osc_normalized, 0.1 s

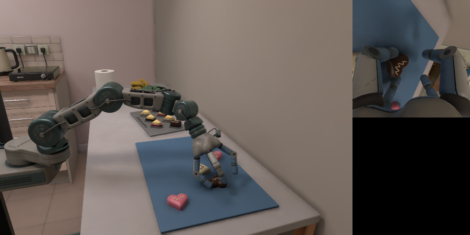R 753 -420 49, 31 -56 -76, -35 -82 46, 79, tips 0 -51 157, 46 0 157, 0 46 157, -51 0 157. Base. Camera 394 -1010 517, 29 89 -35, 95 -30 1

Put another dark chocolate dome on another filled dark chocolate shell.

[-0.002, 0.006, 0.068, 0.002, 0.001, 0.014, 0.21, 0.000, 0.000, 0.000, 0.000, 0.000, 0.000, 0.000, 0.000, 0.000, 0.000, 0.000, 0.000, 0.000, 0.000, 0.000]
